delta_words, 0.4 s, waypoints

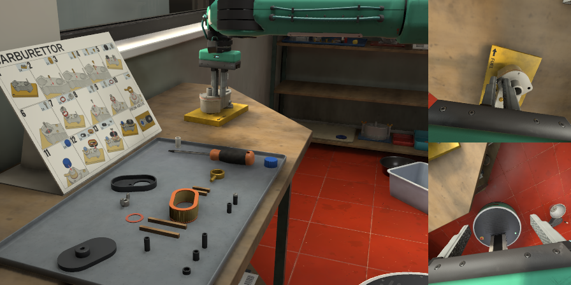R 336 145 1360, 0 100 0, 60 0 80, 110. L 17 314 1285, -1 100 0, -91 -1 41, 13. Base. Camera 404, 0 34 94, 100 -1 0

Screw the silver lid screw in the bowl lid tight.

R right 0 L left 1 tipaway 0 close 13 B500500500
